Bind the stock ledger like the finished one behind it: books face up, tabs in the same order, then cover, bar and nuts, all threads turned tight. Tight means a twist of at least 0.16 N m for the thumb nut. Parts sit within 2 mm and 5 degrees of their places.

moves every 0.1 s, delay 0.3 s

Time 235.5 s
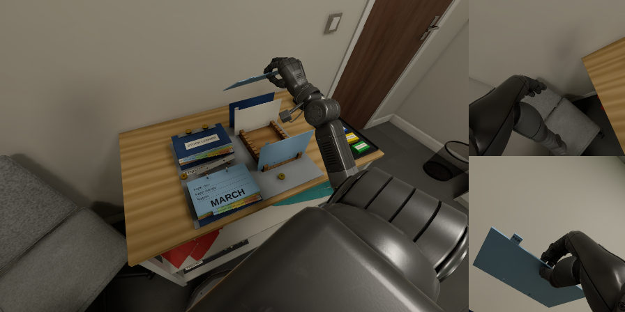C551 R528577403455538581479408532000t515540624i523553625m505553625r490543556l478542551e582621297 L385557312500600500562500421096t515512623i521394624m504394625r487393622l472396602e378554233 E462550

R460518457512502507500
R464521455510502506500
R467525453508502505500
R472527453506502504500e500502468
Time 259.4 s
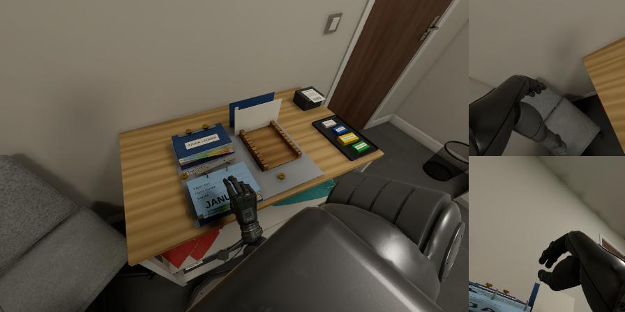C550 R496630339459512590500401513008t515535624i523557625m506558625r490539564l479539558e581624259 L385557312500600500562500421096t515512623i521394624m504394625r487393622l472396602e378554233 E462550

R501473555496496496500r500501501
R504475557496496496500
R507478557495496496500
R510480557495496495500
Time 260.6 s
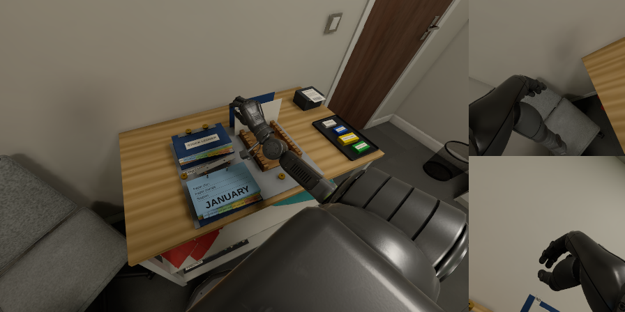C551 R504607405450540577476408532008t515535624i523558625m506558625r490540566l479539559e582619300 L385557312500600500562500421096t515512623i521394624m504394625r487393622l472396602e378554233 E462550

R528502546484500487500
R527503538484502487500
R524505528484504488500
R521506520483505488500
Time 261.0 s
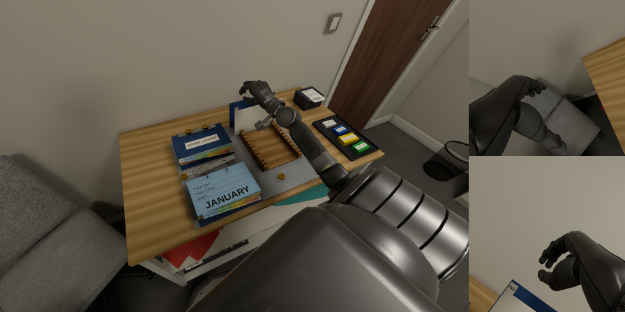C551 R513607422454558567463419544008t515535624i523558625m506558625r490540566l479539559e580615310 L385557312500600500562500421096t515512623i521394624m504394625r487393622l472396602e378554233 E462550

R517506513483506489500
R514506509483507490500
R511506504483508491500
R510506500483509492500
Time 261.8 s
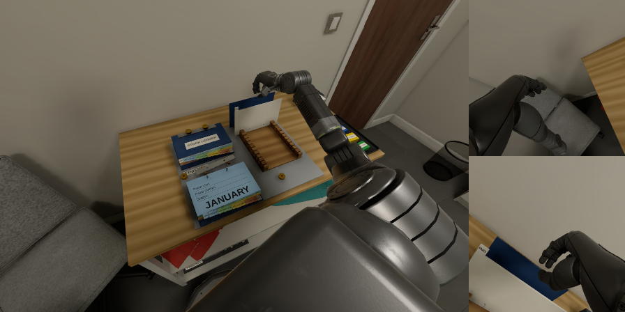C551 R528614434483592536455460580008t515535624i523558625m506558625r490540566l479539559e577601328 L385557312500600500562500421096t515512623i521394624m504394625r487393622l472396602e378554233 E462550

R501500496495503499500
R500499497
R499499498500500500500
hold
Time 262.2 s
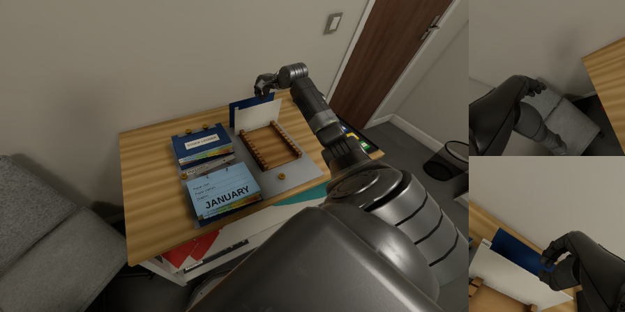C551 R530616432490597523461475589008t515535624i523558625m506558625r490540566l479539559e575598332 L385557312500600500562500421096t515512623i521394624m504394625r487393622l472396602e378554233 E462550

hold
R500507498
R500515497
R500519497
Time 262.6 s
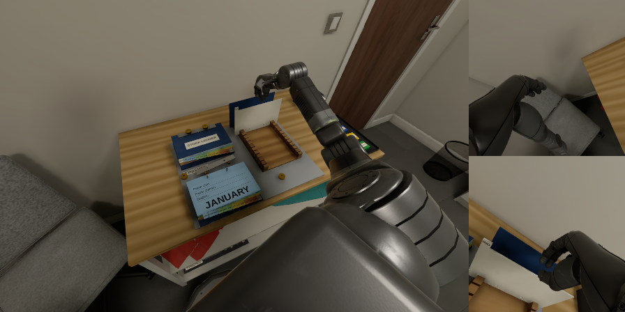C551 R530617432490597522461476589008t515535624i523558625m506558625r490540566l479539559e575598332 L385557312500600500562500421096t515512623i521394624m504394625r487393622l472396602e378554233 E462550

R500515498
R500512498
R500510498
R500508498
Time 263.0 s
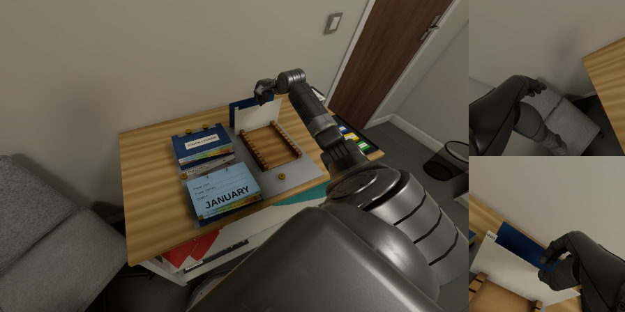C551 R530623431490597522461476589008t515535624i523558625m506558625r490540566l479539559e575600330 L385557312500600500562500421096t515512623i521394624m504394625r487393622l472396602e378554233 E462550

R500507499
hold
hold
hold
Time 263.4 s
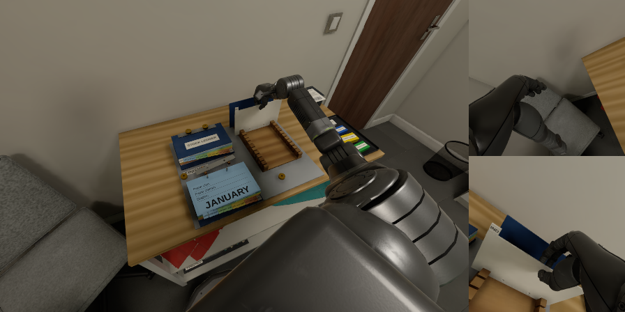C551 R530627431490597522461476589008t515535624i523558625m506558625r490540566l479539559e575601329 L385557312500600500562500421096t515512623i521394624m504394625r487393622l472396602e378554233 E462550

hold
hold
R500498498
R500497497
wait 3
Rt500504501i500497501m500495500
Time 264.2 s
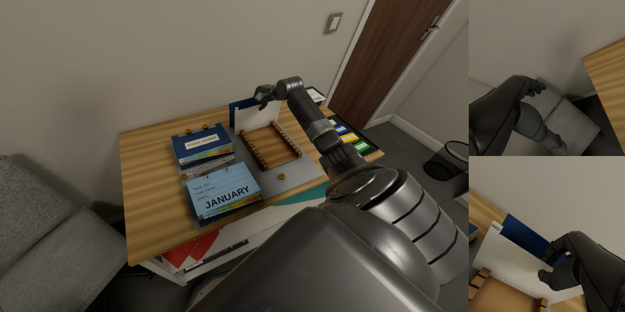C551 R530628431490597522461476589008t515535624i523558625m506558625r490540566l479539559e575602329 L385557312500600500562500421096t515512623i521394624m504394625r487393622l472396602e378554233 E462550

Rt500504501
R499498498t500505500i500495500m500494500
Rt500504499i500496499m500498499
Rt501511496i499495498m500495497r500500499l500500499
R500499498t502518493i498493497m499492495r500500497l500500497
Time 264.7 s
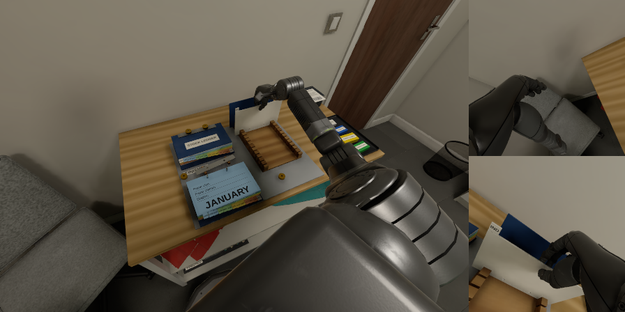C551 R530628431490597522461476589002t515538625i524556626m506554626r490540566l479539559e575602329 L385557312500600500562500421096t515512623i521394624m504394625r487393622l472396602e378554233 E462550

Rt502520491i498491496m499490494l501500497
R499497500t502519492r500500497
R499493501i498491496m499489494r500500497l501501498
R499485500m499490495l500501498
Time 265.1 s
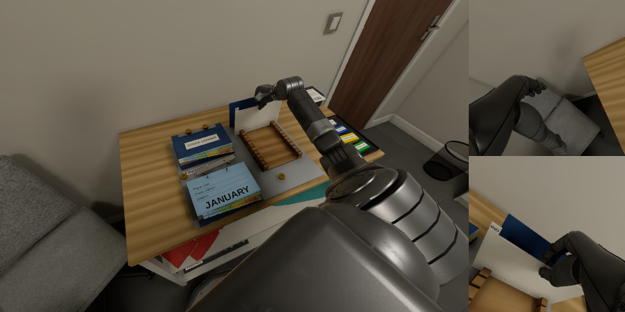C551 R530628431490597522461476589000t515540624i523554625m506554625r490540564l478539558e575602329 L385557312500600500562500421096t515512623i521394624m504394625r487393622l472396602e378554232 E462550

R500475499r500500497l500500498
R500467499l500500498
R500461499r500501497l500501498
R500454498
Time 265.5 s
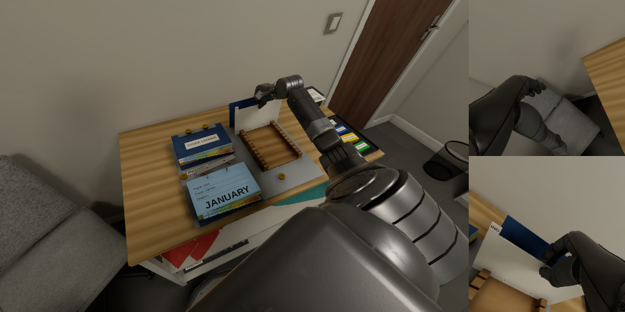C551 R530626431490597522461476589000t515541624i523553625m506553625r490540561l479540555e575601329 L385557312500600500562500421096t515512623i521394624m504394625r487393622l472396602e378554232 E462550

R500446498
R500441498r499501499l500501499
R499440499
R499442499501499501500
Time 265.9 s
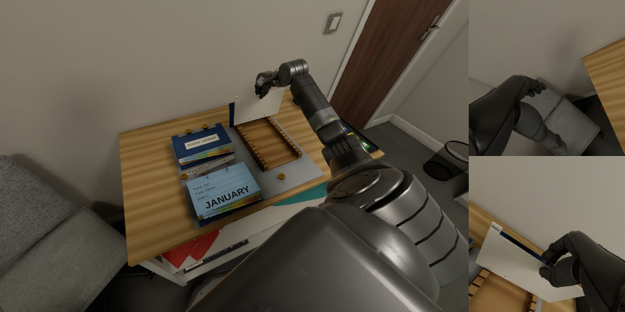C551 R530609431490597522461476589000t515541624i523553625m506553625r490541557l479541552e576594334 L385557312500600500562500421096t515512623i521394624m504394625r487393622l472396602e378554232 E462550

R499450501504498502500r500501499l500500499
R500467503510497505500
R499481505515496507500
R498487505518495509500
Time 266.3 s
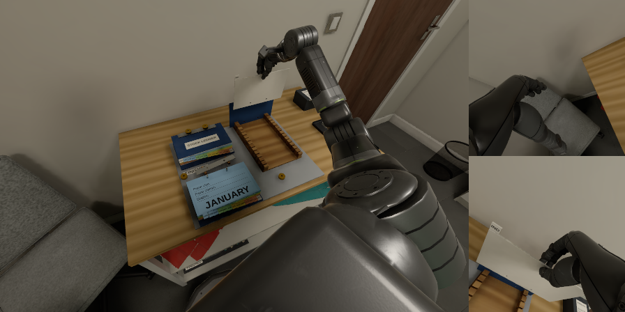C551 R529587432489597523461474588000t515541624i523553625m506553625r490542557l478542551e574585340 L385557312500600500562500421096t515512623i521394624m504394625r487393622l472396602e378554232 E462550

R497488504518495509500
R496489502518496509500
R495491499518497510500
R494492495518497510500
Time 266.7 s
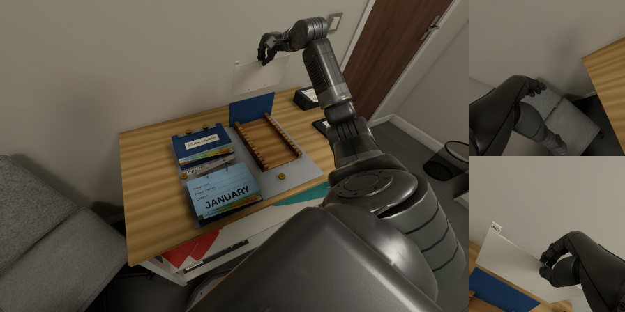C551 R529579434481590538459457581000t515541624i523553625m506553625r490542556l478542551e576588337 L385557312500600500562500421096t515512623i521394624m504394625r487393622l472396602e378554233 E462550

R493493492518498510500
R492494488518499510500
R491497483518499510500
R489500477518500510500e490533473
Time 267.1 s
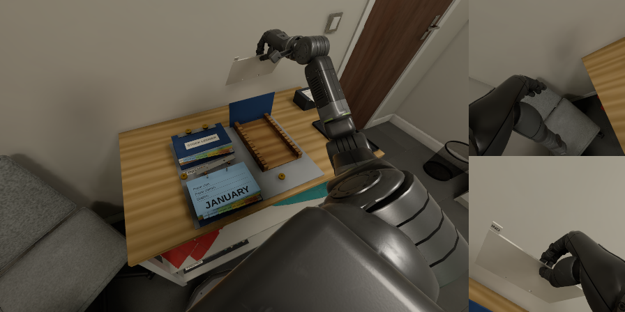C551 R526576435467575557463434565000t515541624i523553625m506553625r490542556l478542551e577597332 L385557312500600500562500421096t515512623i521394624m504394625r487393622l472396602e378554232 E462550

R487503470518500510500e488535467
R484508461517501511500e488537460
R483511454516502510500
R482516448515502509500
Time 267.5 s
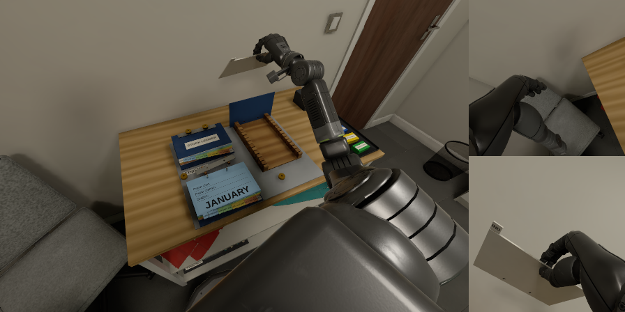C551 R522574429457551575474414544000t515541624i523554625m506553625r490542556l478542551e573612319 L385557312500600500562500421096t515512623i521394624m504394625r487393622l472396602e378554233 E462550

R482517445513502507500
R483520445511502506500
R482521444509502505500
R483523445508502504500
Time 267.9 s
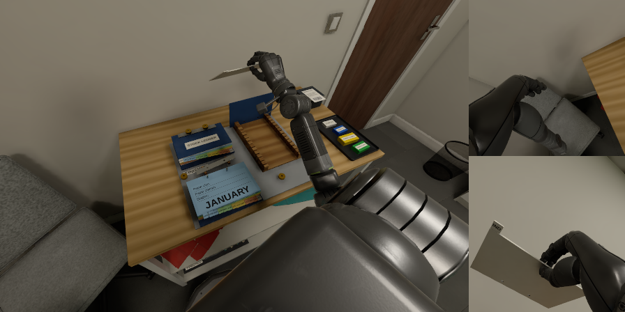C551 R516578414454530583485405527000t515541624i523554625m506553625r490542556l478542551e570622305 L385557312500600500562500421096t515512623i521394624m504394625r487393622l472396602e378554233 E462550

R484524446507501503500
R485526447506501502500
R485528448505501502500
R486529449504500502500e512494462
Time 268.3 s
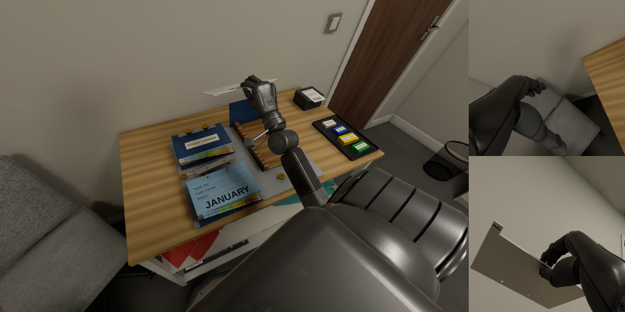C550 R510587391456515589494401513000t515541624i523554625m506553625r490542556l478542551e570630280 L385557312500600500562500421096t515512623i521394624m504394625r487393622l472396602e378554233 E462550

R486531448503500502500e513492465
R487531449503500501500
R487533450503500501500
R488534451503500501500e512490480
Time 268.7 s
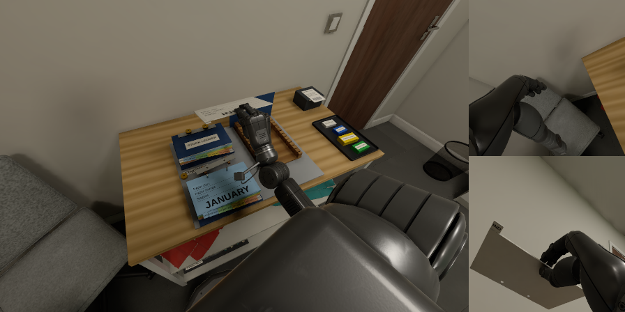C550 R505596373458508590497400507000t515541624i523554625m506553625r490542556l478542551e573629267 L385557312500600500562500421096t515512623i521394624m504394625r487393622l472396602e378554233 E462550

R489537452502500501500e511491485
R490538453502500500500e510492490
R491539456502499500500e507495495
R492538461502499500500e502498497
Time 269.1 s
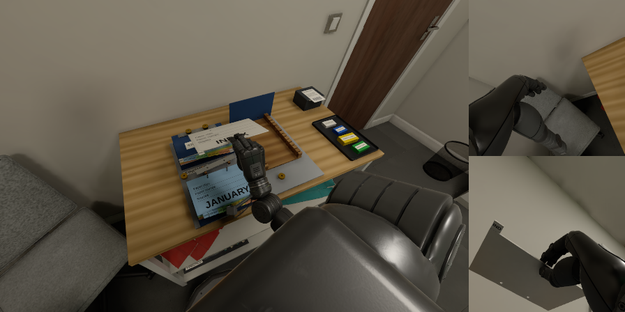C550 R501610351459503591499400503000t515541624i523554625m506553625r490542556l478542551e578624254 L385557312500600500562500421096t515512623i521394624m504394625r487393622l472396602e378554233 E462550

R493536466501499500500e499500498
R494529474e499501502
R496520483500499500500e501501507
R498510492e501501507
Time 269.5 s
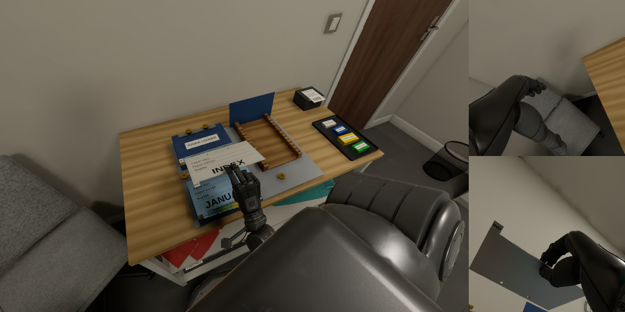C550 R498622336460500592500400500000t515541624i523554625m506553625r490542556l478542551e579623252 L385557312500600500562500421096t515512623i521394624m504394625r487393622l472396602e378554233 E462550

hold
hold
Rt502518493m499489494r500501500
hold
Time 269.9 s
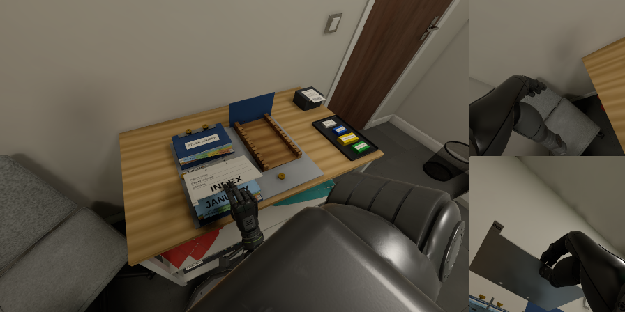C550 R497631329460500592500400500000t515541624i523554625m506553625r490542556l478542551e579623253 L385557312500600500562500421096t515512623i521394624m504394625r487393622l472396602e378554233 E462550

R500500500501500500500
R501502500502500500500
R501508501504500501500
R501514501506500502500
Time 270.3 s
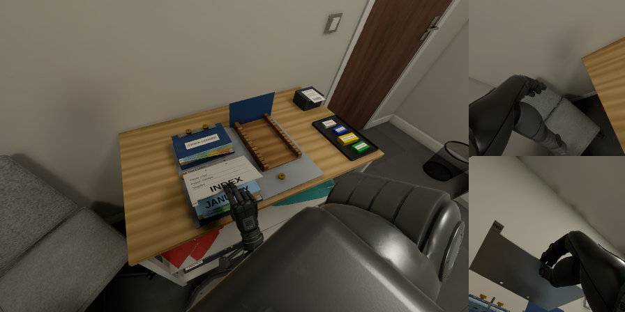C550 R497631329460500591500400500000t515541624i523554625m506553625r490543556l478542551e579623253 L385557312500600500562500421096t515512623i521394624m504394625r487393622l472396602e378554233 E462550

R501519501508500503500
R502520500509500503500
R501520501509500503500
R501517501508500502500
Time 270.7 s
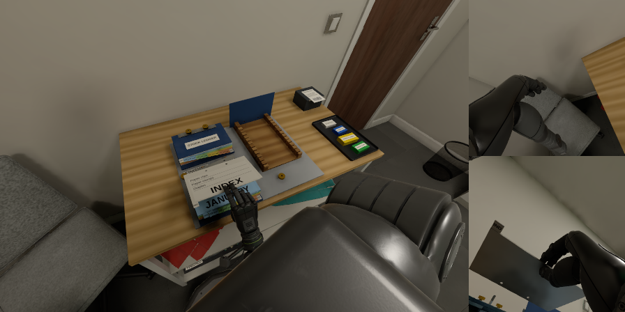C550 R497635329460494591502400494000t515541624i523554625m506553625r490543556l478542551e576626256 L385557312500600500562500421096t515512623i521394624m504394625r487393622l472396602e378554233 E462550

R501514501
R501511500502500501500
R500508500
R500506500
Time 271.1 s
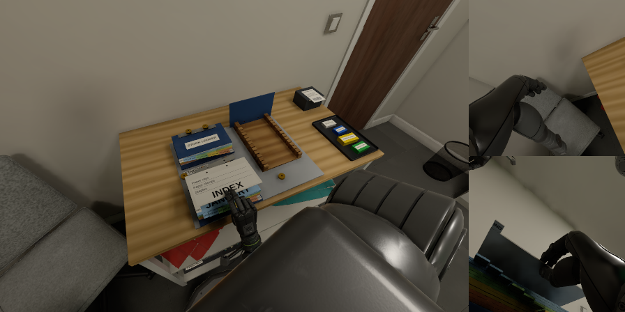C550 R498642329460482590505402482000t515541624i523554625m506553625r490543556l478542551e570629261 L385557312500600500562500421096t515512623i521394624m504394625r487393622l472396602e378554233 E462550

R500505499
R500504499
R501504500
R502504501
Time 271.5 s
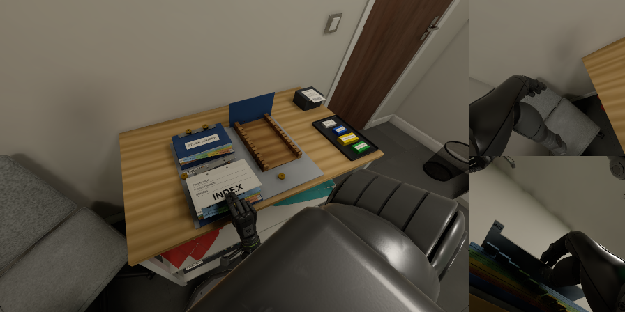C550 R498645329460481590506402482000t515541624i523554625m506553625r490543556l478542551e568630262 L385557312500600500562500421096t515512623i521394624m504394625r487393622l472396602e378554233 E462550

R501504501
R500503501499500499500
R499501500498500498500e506499502
R500499500495500497500e511497501
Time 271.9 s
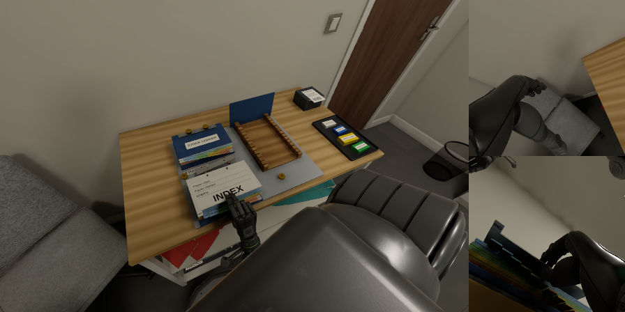C550 R498647328460481590506402482000t515541624i523554625m506553625r490543556l478542551e567631263 L385557312500600500562500421096t515512623i521394624m504394625r487393622l472396602e378554233 E462550

R500498500493500497500
R500497500491500496500
R500497500489500495500
R500497500488500495500
